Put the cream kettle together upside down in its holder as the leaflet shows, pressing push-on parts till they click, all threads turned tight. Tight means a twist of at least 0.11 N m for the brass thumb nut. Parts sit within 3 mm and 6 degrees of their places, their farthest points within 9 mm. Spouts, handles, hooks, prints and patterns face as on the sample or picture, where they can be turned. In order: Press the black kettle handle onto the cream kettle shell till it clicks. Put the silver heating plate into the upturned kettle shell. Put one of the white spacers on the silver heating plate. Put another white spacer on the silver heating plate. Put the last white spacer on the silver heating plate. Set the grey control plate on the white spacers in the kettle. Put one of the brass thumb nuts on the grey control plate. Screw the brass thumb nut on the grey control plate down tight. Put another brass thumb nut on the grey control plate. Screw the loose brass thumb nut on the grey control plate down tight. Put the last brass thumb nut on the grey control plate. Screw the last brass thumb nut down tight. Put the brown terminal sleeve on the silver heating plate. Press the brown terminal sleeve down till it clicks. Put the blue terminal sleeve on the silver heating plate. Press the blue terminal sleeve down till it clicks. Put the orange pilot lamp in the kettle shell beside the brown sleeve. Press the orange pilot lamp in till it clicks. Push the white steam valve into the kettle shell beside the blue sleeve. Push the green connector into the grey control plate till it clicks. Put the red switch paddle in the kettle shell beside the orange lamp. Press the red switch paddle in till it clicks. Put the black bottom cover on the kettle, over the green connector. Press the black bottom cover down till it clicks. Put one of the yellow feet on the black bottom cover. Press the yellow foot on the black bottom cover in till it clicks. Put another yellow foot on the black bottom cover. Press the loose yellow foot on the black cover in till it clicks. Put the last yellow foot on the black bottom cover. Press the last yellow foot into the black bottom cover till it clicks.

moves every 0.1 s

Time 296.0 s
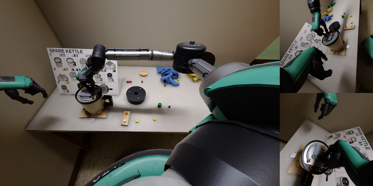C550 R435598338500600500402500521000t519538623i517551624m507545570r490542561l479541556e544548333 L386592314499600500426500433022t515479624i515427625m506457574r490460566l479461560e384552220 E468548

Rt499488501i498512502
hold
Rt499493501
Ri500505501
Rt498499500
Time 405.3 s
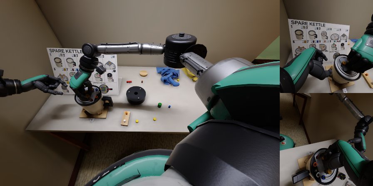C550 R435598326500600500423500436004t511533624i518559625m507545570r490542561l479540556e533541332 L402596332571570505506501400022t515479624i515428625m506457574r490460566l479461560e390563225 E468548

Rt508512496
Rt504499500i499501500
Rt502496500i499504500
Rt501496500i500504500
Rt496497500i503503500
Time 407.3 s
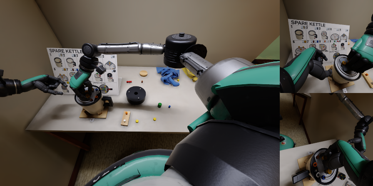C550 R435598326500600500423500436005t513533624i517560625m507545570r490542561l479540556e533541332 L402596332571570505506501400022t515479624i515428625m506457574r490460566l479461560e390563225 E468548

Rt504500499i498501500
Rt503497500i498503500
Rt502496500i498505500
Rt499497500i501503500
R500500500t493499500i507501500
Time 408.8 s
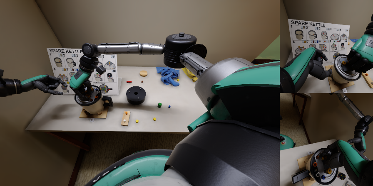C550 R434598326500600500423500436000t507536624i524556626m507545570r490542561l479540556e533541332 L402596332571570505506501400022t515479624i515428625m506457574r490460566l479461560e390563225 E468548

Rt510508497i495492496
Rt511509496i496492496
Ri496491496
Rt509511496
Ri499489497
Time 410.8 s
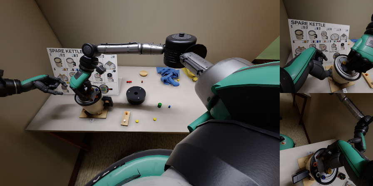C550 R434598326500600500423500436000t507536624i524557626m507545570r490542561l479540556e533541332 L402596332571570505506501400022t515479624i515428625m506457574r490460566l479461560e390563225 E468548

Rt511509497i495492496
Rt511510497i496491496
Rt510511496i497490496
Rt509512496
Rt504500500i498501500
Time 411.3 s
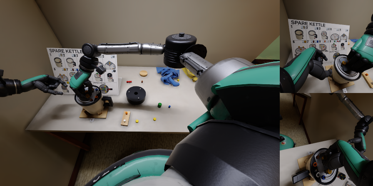C550 R434599326500600500423500436005t514533624i516560625m507545570r490542561l479540556e533541332 L402596332571570505506501400022t515479624i515428625m506457574r490460566l479461560e390563225 E468548

Rt503497500i499504500
Rt501496500i499505500
Rt498497499i502503499
Rt491499500i507500500
Rt487503500i511497500
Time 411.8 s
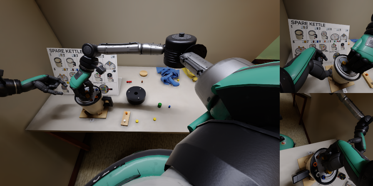C550 R435599326500600500423500436011t514529624i518564625m507545570r490542561l479540556e533541332 L402596332571570505506501400022t515479624i515428625m506457574r490460566l479461560e390563225 E468548

Rt488506500i511495500
Rt495507499i506493499
Rt502510499i499491499
Rt508511498i495489497
Rt510508499i495491498
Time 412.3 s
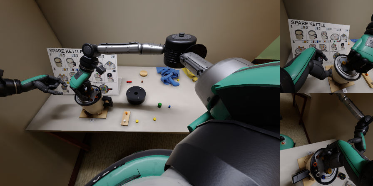C550 R435599326500600501423500436000t505537624i527556625m507545570r490542561l479540556e533541332 L402596332571570505506501400022t515479624i515428625m506457574r490460566l479461560e390563225 E468548

Ri496493498
Ri496493497
Rt509507498i496493497
Rt510508497i495492496
Rt511508497i495492496
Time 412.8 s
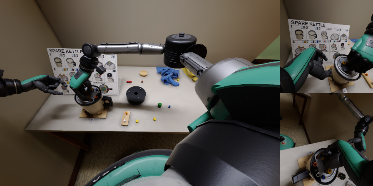C550 R434598326500600500423500436001t507535624i523557625m507545570r490542561l479540556e533541332 L402596332571570505506501400022t515479624i515428625m506457574r490460566l479461560e390563225 E468548

Ri496491496
Rt510511496i497490496
Rt509512496
Rt505500500i497501500
Rt504498500i499503500
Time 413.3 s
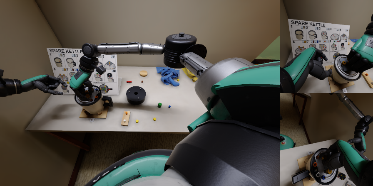C550 R434599326500600500423500436005t515532624i516560625m507545570r490542561l479540556e533541332 L402596332571570505506501400022t515479624i515428625m506457574r490460566l479461560e390563225 E468548

Rt502496500i499505500
Rt499497500i500504500
Rt494498500i505502500
Rt488502500i510498500
Rt487505500i512494500
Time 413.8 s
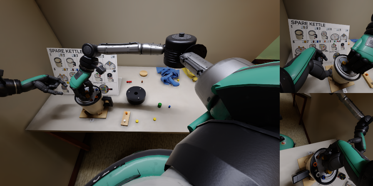C550 R434599326500600500423500436011t511529624i521564625m507545570r490542561l479540556e533541332 L402596332571570505506501400022t515479624i515428625m506457574r490460566l479461560e390563225 E468548

Rt492507499i508493499
Rt499509499i501492499
Rt506511499i496490498
Rt508511498i494489497
Rt509507499i495492498
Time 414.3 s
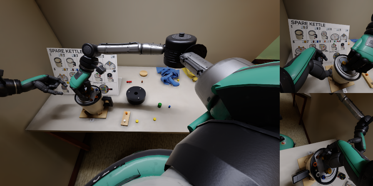C550 R434598326500600500423500436000t505538624i526556625m507545570r490542561l479540556e533541332 L402596332571570505506501400022t515479624i515428625m506457574r490460566l479461560e390563225 E468548

Rt509506498i496493497
Rt510507498
Ri496493496
Rt511508497i496492496
Rt511509497i495492497
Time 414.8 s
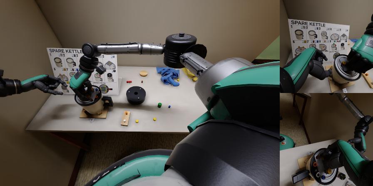C550 R435598326500600500423500436002t508535624i522558625m507545570r490542561l479540556e533541332 L402596332571570505506501400022t515479624i515428625m506457574r490460566l479461560e390563225 E468548

Ri496491497
Rt509511496
Rt508512496
Rt504499500i498501500
Rt503496500i499504500
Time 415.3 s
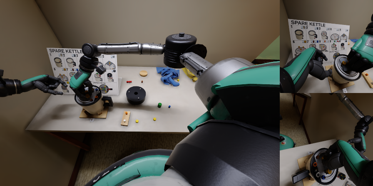C550 R434599326500600500423500436005t515533624i516560626m507545570r490542561l479540556e533541332 L402596332571570505506501400022t515479624i515428625m506457574r490460566l479461560e390563225 E468548

Rt501496500i499505500
Rt496497499i503503499
Rt490500500i508500500
Rt487504500i512496500
Rt489506500i510494500
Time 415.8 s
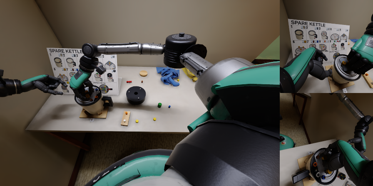C550 R435599326500600500423500436010t508530624i523563625m507545570r490542561l479540556e533541332 L402596332571570505506501400022t515479624i515428625m506457574r490460566l479461560e390563225 E468548

Rt496508499i504493499
Rt504510499i498491498
Rt509511498i495489497
Rt510507499i495492498
hold
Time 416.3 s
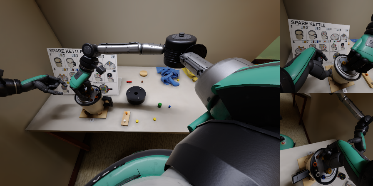C550 R434599326500600500423500436000t506537624i526556625m507545570r490542561l479540556e533541332 L402596332571570505506501400022t515479624i515428625m506457574r490460566l479461560e390563225 E468548

Ri496493497
Rt509507498i496493497
Rt510508497i495492496
Rt511509497
Ri496491496
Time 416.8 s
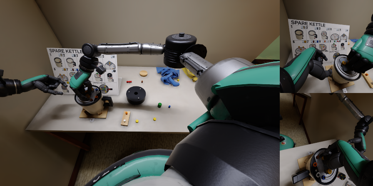C550 R434599326500600500423500436003t509534624i520558625m507545570r490542561l479540556e533541332 L402596332571570505506501400022t515479624i515428625m506457574r490460566l479461560e390563225 E468548

Rt510511496i497490496
Ri498490497
Rt505500499i498501500
Rt504497500i499503500
Rt502496500i499505500
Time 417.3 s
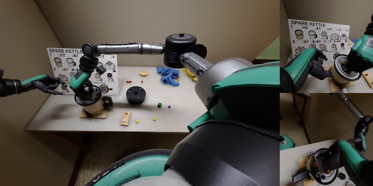C550 R434599326500600500423500436007t516531624i515561625m507545570r490542561l479540556e533541332 L402596332571570505506501400022t515479624i515428625m506457574r490460566l479461560e390563225 E468548

Rt498497500i501503500
Rt492499500i506501500
Rt488503500i511497500
Rt488506500i512495500
Rt493507500i507494500
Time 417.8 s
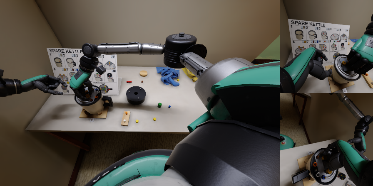C550 R434599326500600500423500436007t506531624i526562626m507545570r490542561l479540556e533541332 L402596332571570505506501400022t515479624i515428625m506457574r490460566l479461560e390563225 E468548

Rt501509499i500492498
Rt507511498i495489497
Rt508511498i494489497
Rt509506499i496493498
Ri496493497
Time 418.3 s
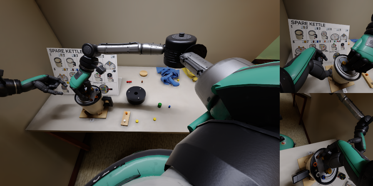C550 R434598326500600500423500436000t505537624i525556625m507545570r490542561l479540556e533541332 L402596332571570505506501400022t515479624i515428625m506457574r490460566l479461560e390563225 E468548

Rt510507498i496493497
Rt510507497i495493496
Rt511508497
Ri496491496
R500500500t510511497i497490497
